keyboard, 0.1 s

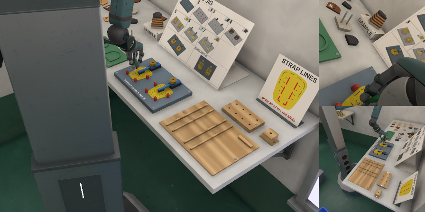R -87 930 1277, 0 100 0, 54 0 84, 2, tips 15 37 124, 24 52 125, 6 57 125. Base. Camera 1823, 1 67 74, 100 -2 0

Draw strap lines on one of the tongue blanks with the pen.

> d2 w1 x2
